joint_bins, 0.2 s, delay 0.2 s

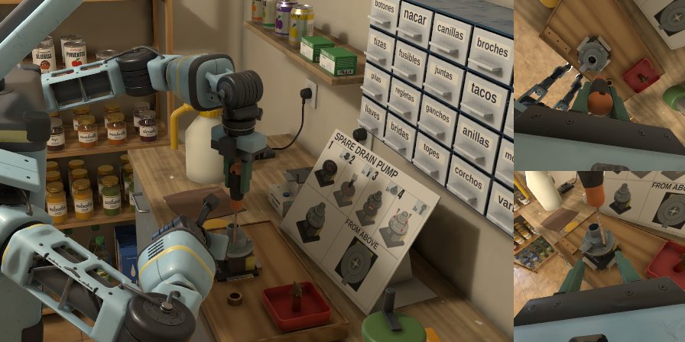R joints 73 54 -86 130 -148 38 44, 420 -78 152, 54 65 -53, 77 -64 1, 56. L joints 109 2 -90 69 -79 95 -81, 476 -36 268, 0 0 -100, 53 -85 0, 32. Torso joints 518. Base. Camera 79 -1225 877, 32 85 -42, 94 -33 3

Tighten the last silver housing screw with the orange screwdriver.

128 128 128 128 128 128 128 129 131 128 124 128 132 127 216 0 128 128 128 128
